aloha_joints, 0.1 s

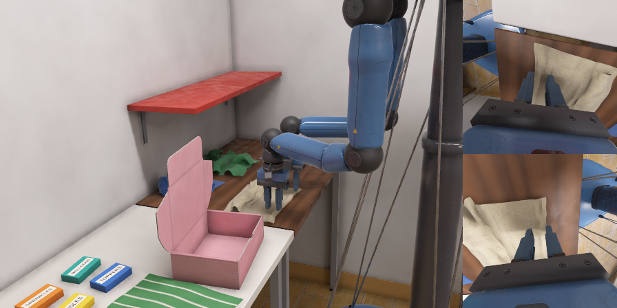R joints -26 -6 100 0 -93 -64, 363 -75 35, 0 0 -100, -100 0 0, 25. L joints -22 -7 101 0 -94 -68, 367 98 36, 0 0 -100, 100 0 0, 26. Torso joints 776. Base. Camera -91 1332 642, 42 -86 -31, -90 -42 -5
[-0.392, -0.126, 1.761, -0.003, -1.636, -1.179, 0.28, -0.462, -0.112, 1.745, 0.000, -1.631, -1.114, 0.27, 0.776, 0.000, 0.000, 0.000]

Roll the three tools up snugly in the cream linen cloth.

[-0.391, -0.124, 1.752, -0.003, -1.629, -1.180, 0.28, -0.460, -0.107, 1.733, 0.000, -1.624, -1.116, 0.27, 0.776, 0.000, 0.000, 0.000]
